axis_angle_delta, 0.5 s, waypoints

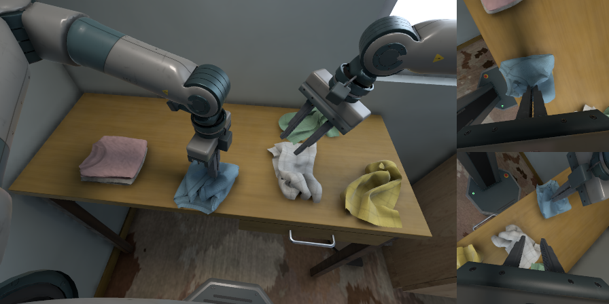R 495 -105 997, 0 34 -94, 70 67 24, 40. L 441 86 914, 0 1 -100, 97 -25 0, 4. Base. Head 7 53. Camera 130 8 1418, 60 7 -80, 12 -99 0

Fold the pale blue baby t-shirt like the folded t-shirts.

right position: 0.0 0.0 0.0
left position: -2.4 -1.1 0.0; rotation: -0.02 0.02 -1.00 11.5; gripper: 0.0
base: 0.0 0.0 0.0
head: -0.1 -0.1
